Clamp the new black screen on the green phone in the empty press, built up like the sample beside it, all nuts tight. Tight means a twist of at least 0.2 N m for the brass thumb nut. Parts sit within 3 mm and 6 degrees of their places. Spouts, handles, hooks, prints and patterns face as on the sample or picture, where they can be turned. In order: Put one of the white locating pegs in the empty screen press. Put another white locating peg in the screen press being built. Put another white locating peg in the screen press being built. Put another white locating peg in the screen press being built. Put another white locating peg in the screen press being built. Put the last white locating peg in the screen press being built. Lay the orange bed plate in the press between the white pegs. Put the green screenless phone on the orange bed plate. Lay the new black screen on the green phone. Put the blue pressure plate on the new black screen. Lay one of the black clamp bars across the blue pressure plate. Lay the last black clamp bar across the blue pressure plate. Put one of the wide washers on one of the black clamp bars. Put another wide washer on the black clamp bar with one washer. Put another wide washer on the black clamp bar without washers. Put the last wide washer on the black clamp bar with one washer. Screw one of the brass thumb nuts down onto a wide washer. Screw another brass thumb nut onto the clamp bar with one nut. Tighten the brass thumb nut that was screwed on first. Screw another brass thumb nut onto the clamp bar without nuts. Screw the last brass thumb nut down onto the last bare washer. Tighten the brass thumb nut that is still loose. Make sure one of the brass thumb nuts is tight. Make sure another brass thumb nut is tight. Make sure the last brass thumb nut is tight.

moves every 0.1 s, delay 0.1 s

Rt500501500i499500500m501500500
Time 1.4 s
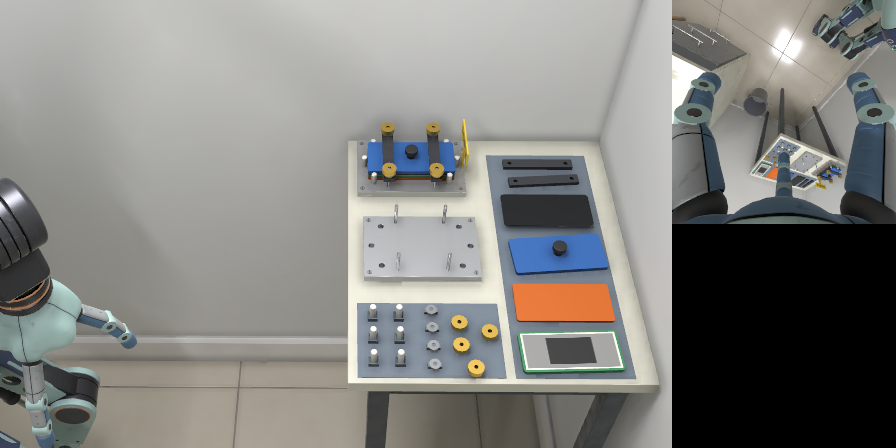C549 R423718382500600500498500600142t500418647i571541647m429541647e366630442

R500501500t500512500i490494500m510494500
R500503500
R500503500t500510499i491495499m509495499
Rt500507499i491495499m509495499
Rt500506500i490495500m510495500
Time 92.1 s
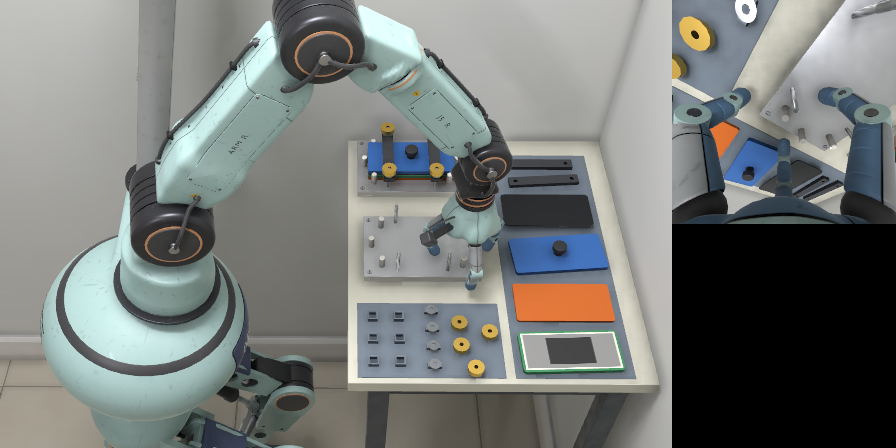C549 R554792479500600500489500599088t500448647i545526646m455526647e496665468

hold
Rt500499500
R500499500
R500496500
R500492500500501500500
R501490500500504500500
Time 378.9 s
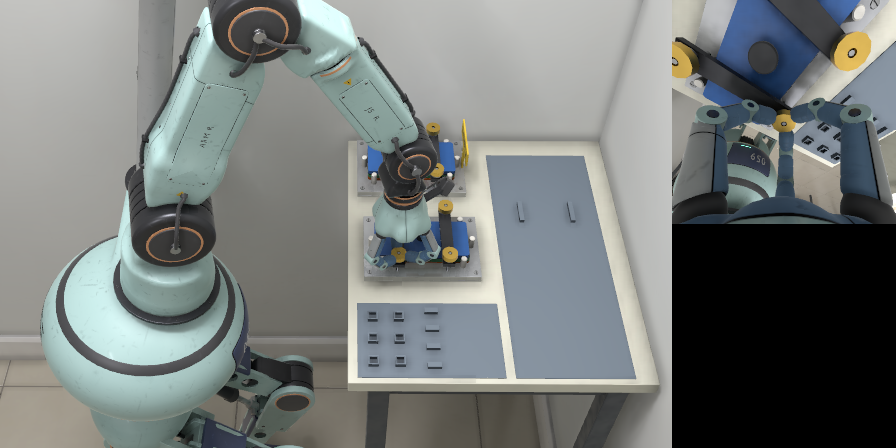C549 R526789477500600500508500400020t500482632i517506632m487511632e478654465

R501499501500518500500t500513491i479493485m516484485
R501499501500518500500i478494485m515483485
R502499500500514500500i478495485m514482485
R502499500500510500500i477496485m513480485
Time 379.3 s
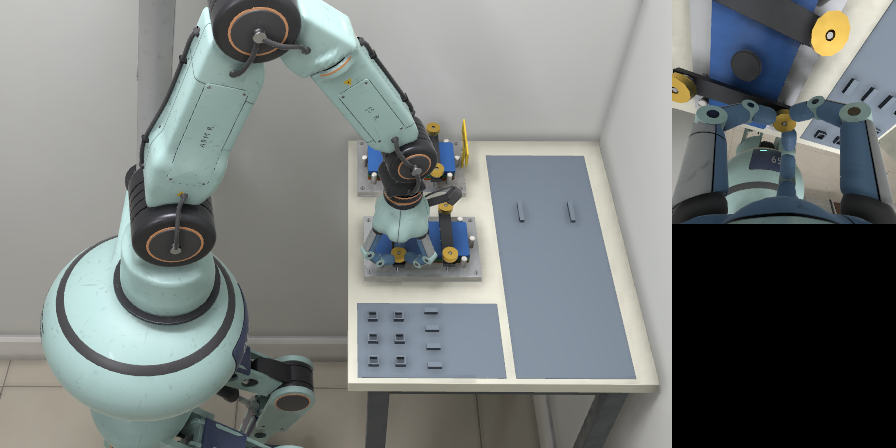C549 R526789477500600500483500401020t500482632i518505632m488514632e478654465

R501499500500507499500
R501499500500506499500i477498485m513479484
R501500501500507500500
R500500501500507500500i477500485m513477484
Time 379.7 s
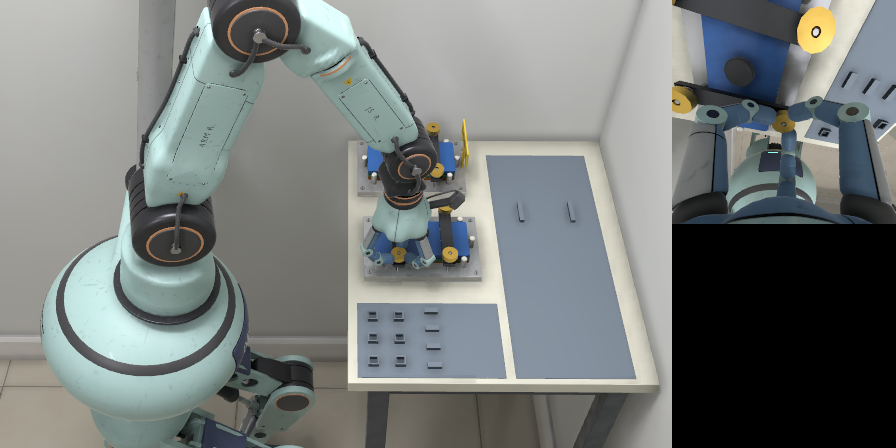C549 R527789477500600500474500403020t500482632i517504632m488514632e478654465

R500499501500507500500
R500499501500507500500
R500500500500506500500i476502485m512476483
R500500500500506500500
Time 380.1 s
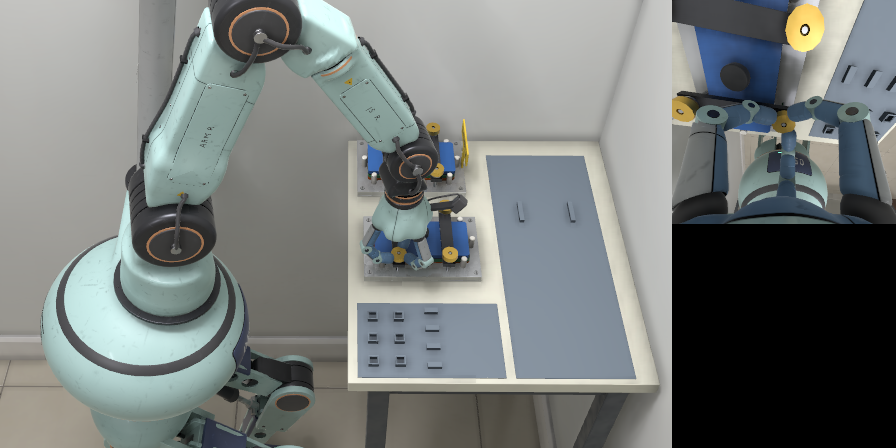C549 R527789477500600500464500407020t500482632i517503632m487514633e478654465

R500499501500507500500i476503485m513475482
R499499500500507500500i476503485m515480483
R499499500500507500500
R499499500500507501500i475505485
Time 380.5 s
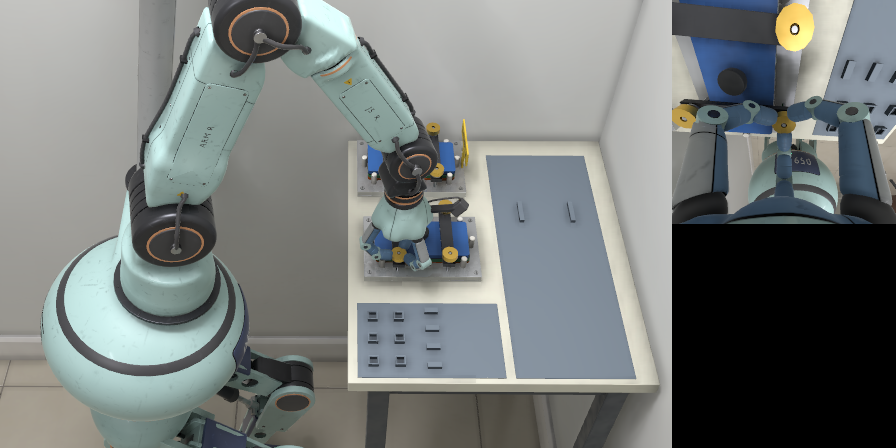C549 R527789477501600500456500410019t500483631i517503632m485510633e478654465

R499499500500507501500
R500500500500499500500
hold
R499500500500499500500
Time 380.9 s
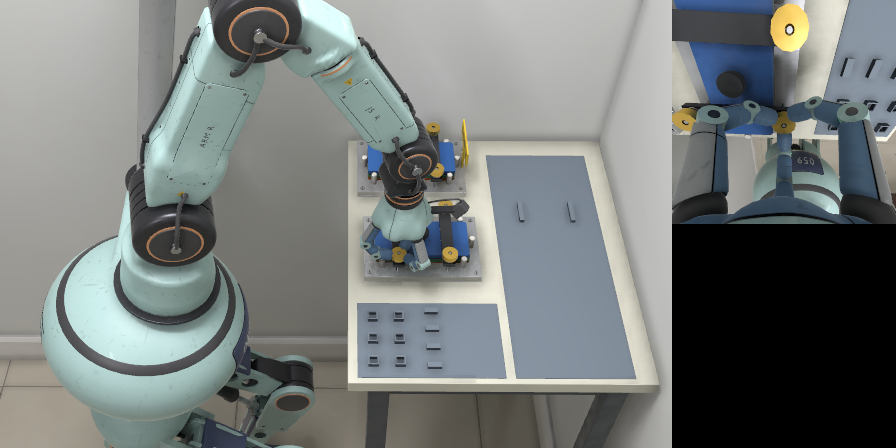C549 R527789477501600500454500411019t500483631i517503632m484510633e478654465

Ri475506485m515479483
hold
Rt500507495i484503491m512488490
Rt500501499i497500499m502497499
R499500500500500500500t500498500i501501500m499501500
R499500500500499500500t500496500i503502500m497501500
R500500500t500494501i506505500m495502500
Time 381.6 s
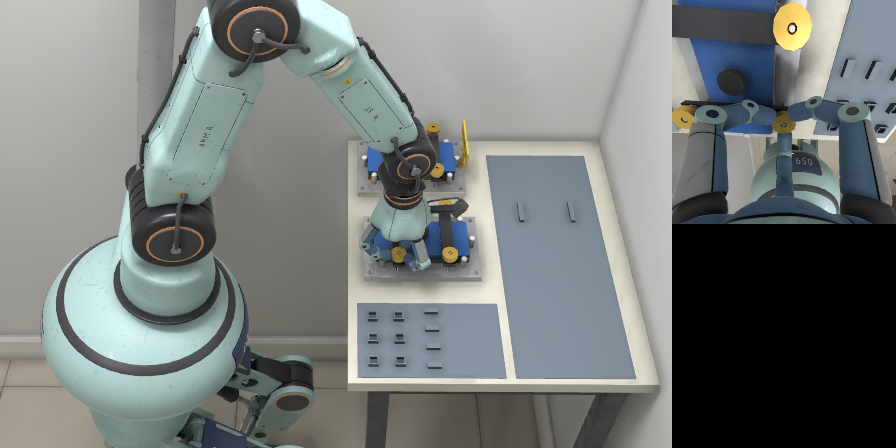C549 R527789477501600500456501410022t500481632i518504632m483511633e477654465

Rt500494500i505507500m495502499
R500497500500498500500t500497501i503506501m497501500
R500491500500494500500i500504501m499500500
R500487503500490500500
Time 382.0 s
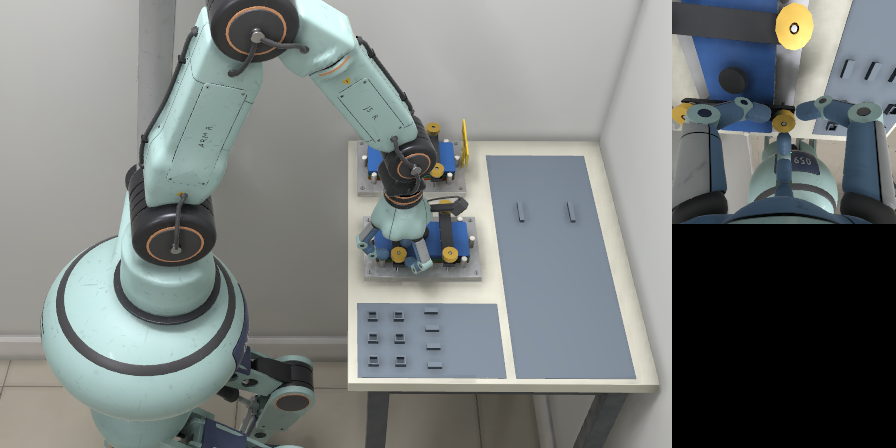C549 R527788477501600500459501409033t500476632i522510632m478512633e477654465

R500487509500483500500i499501500
R500491518500475501500
R500495531500467501500
R500498540500463501500
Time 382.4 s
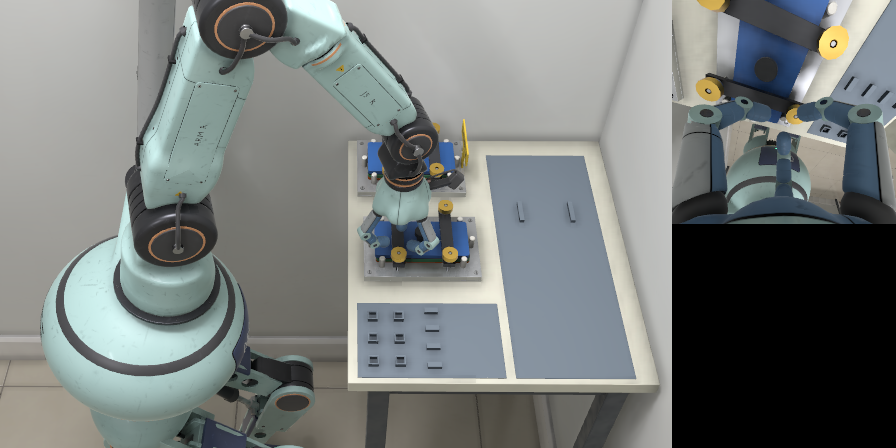C549 R527783481501600500482500402033t500476633i522512633m478512633e473653465

R499500543500462500500
R499503539500463500500
R499506528501468501500
R500509515501476501500
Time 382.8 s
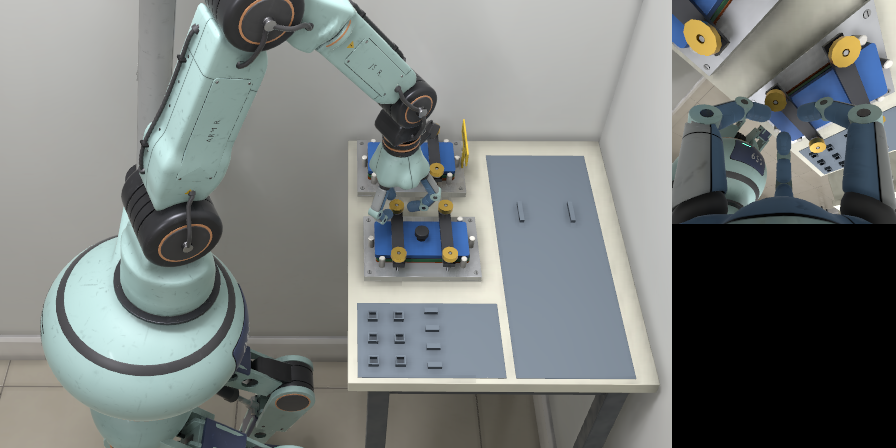C549 R526783499500600499538499407033t500476633i521512633m478512633e477655470

R500513506501485500500
R500513502500491500500
R500507500
hold
